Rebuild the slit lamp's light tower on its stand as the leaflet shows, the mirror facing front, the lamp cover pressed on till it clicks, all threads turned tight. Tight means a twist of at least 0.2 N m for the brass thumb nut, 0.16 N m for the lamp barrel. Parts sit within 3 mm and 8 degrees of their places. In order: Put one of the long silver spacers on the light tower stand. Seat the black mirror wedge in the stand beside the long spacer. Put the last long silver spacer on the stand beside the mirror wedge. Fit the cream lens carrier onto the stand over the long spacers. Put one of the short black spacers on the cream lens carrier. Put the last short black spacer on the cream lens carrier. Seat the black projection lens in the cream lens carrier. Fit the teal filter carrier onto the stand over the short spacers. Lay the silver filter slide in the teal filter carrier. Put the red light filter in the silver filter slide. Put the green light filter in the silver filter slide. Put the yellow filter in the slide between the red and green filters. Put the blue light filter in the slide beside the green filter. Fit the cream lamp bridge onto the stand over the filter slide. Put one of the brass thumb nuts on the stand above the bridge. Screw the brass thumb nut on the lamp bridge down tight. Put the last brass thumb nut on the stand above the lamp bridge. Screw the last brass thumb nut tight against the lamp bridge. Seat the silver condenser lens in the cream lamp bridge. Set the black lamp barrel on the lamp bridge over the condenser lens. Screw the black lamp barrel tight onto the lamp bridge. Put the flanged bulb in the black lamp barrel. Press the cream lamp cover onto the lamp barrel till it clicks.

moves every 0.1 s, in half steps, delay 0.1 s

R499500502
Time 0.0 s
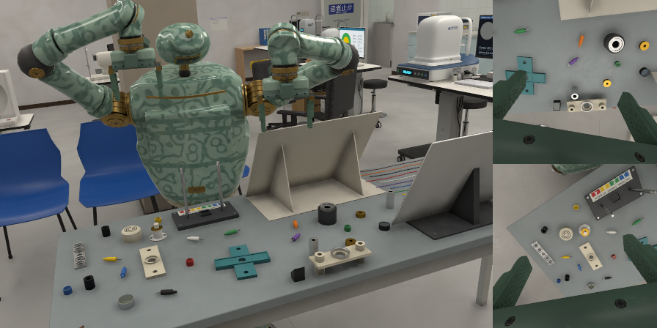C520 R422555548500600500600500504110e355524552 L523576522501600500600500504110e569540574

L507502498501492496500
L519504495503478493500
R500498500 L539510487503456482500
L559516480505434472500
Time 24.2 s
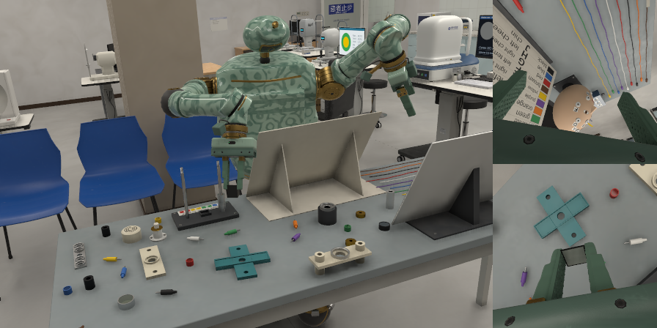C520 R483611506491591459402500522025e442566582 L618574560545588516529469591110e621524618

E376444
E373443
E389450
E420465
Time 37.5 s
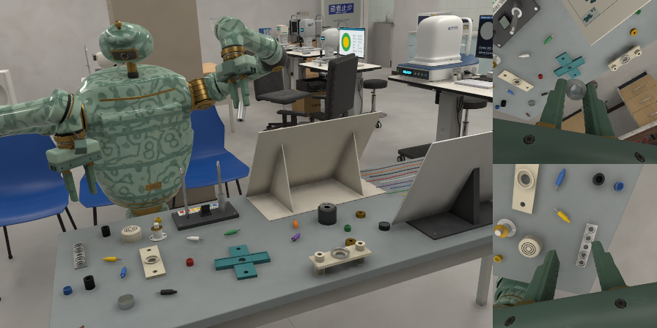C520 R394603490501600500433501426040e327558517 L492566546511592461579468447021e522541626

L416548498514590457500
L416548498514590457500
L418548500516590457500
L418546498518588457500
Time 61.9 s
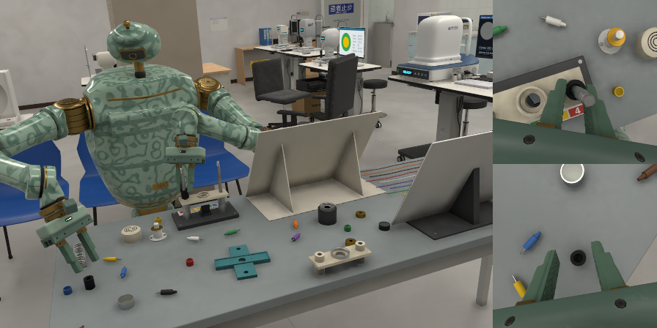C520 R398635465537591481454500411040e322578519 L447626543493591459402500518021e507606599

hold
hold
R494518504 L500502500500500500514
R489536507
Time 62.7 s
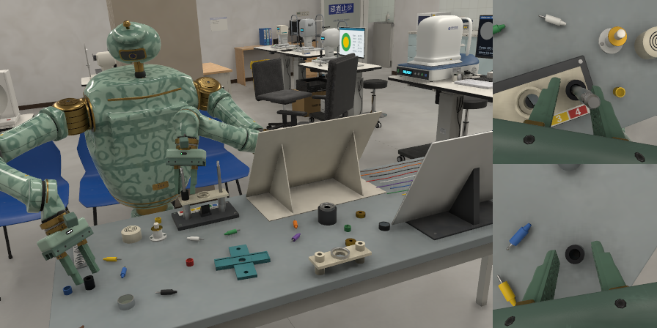C520 R396645466537591481454500411040e321582520 L448627543492591458402500518035e507608600

L501446510e511454483
R500502502500500500500 L501426510e512434477
L500416506e512420475
L500416502e510418477
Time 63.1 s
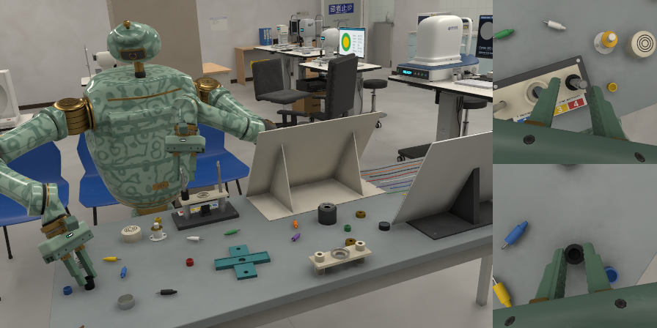C520 R396646466538591480454500411021e320583520 L448615545492590458402500518035e509599597

L500436500e505436484
L500458500502500500500e501460490
L500480500
hold
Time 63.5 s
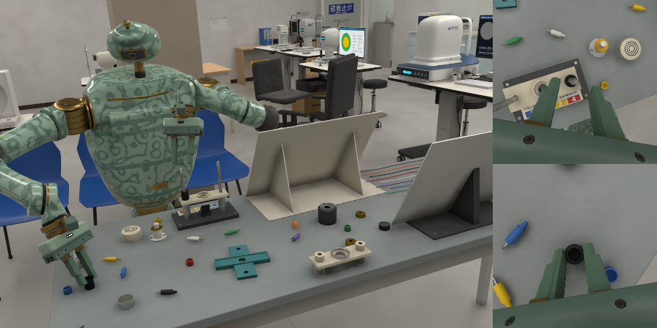C520 R396646466538591480454500411021e320582520 L448603544493591458402500517035e511586594

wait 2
L500498502
R500492502 L508492507500498500500
R502474502 L521484516504492502500
R511452513 L546480531508482507500
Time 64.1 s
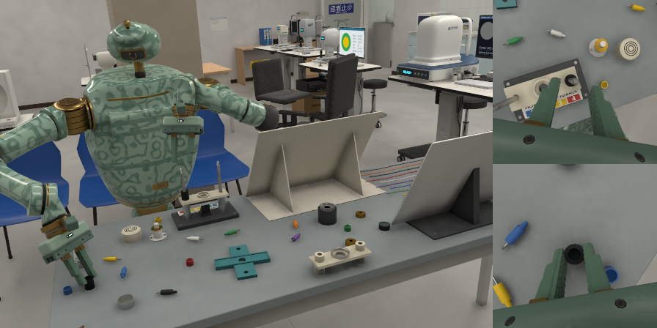C520 R396646466537591481454500411021e320582520 L448602545493591459401500517035e511585594

R526440532500502500500 L579484552513470511500
R546438555500504500500 L604492564517462511500
R565444577502506500500 L616504566521458512500e571484601
R578452592502506500500 L618512565521456512500e562494609
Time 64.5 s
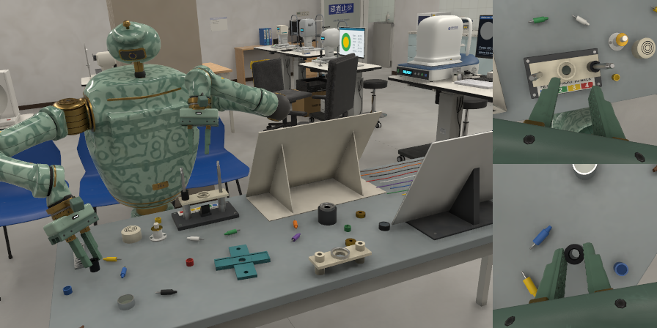C520 R401635472537591479453499412021e320579520 L463599554494593465400493498035e523579606

R581456594502506502500 L618516567519456509500e552498614
R581454594500506502500 L615520570520456507500
R581454596500506500500 L611524578520456507500
R579456596500506500500 L604528584518456505500
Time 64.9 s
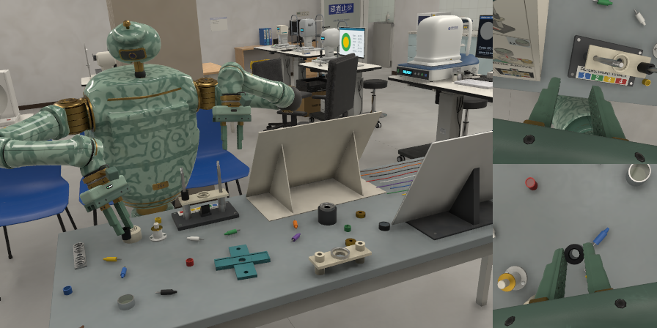C520 R418625490536591478448499414021e328575516 L487602568496597476407487466035e534578630

R580456594502506500500 L600530587518458503500
R582454594502506500500 L598536591518458503500
R580456594500506502500 L594536593518456501500
R580456594500506502500 L594536591518456499500
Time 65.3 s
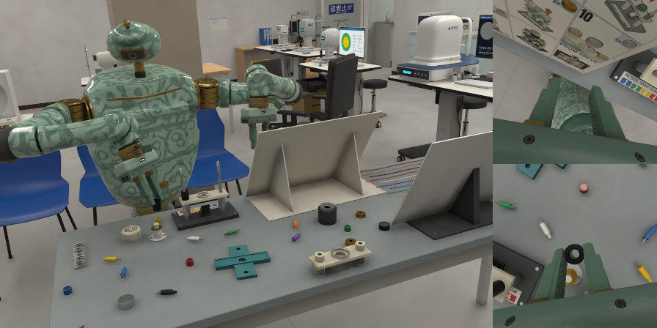C520 R435616510535591477444500417021e345570512 L508609585497599487422489438035e537577655

R580456594500506500500 L594534585518458499500
R580454594500506500500 L583530572514464499500
R580454594500506500500 L560522552510474499500
R580458594498506500500 L534512530506484498500
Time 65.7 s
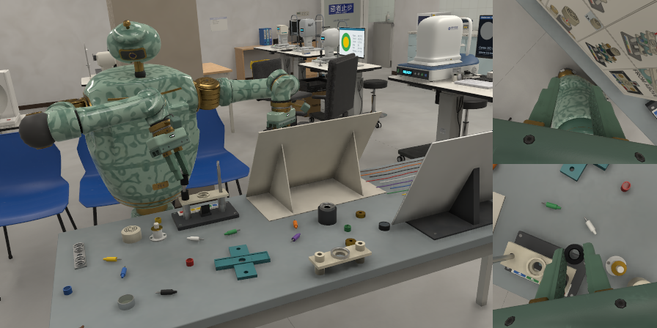C520 R452607529533591475440500420021e369562514 L526616602499600497444497417035e534575675

R578464592498508498500 L515506511
R569476579 L504500502
R548492558500504498500
R528502532 L498498500
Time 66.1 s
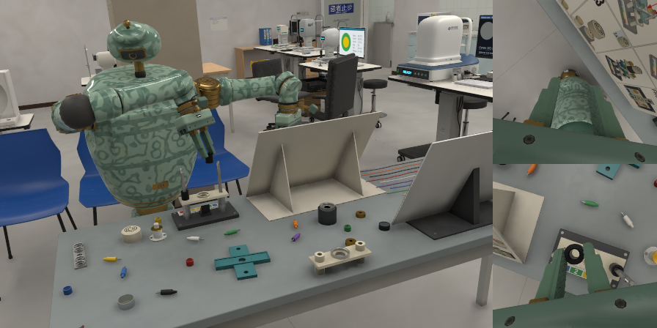C520 R468599547532591473436499423021e391555523 L531618606499600500450500414035e533574678

hold
R502500502
hold
hold
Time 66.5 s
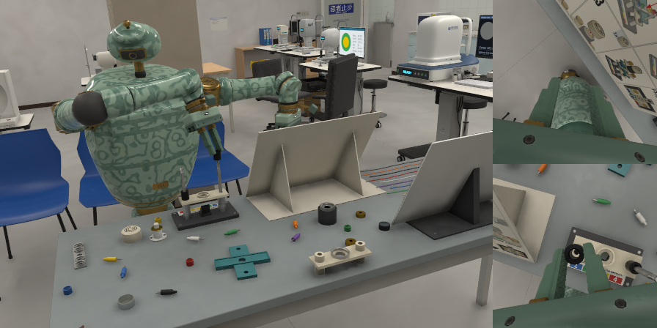C520 R472599551533590473436500424021e396555526 L531618606500600500450500414035e533574678

R502504500
R504508498
R504516500
R500520500
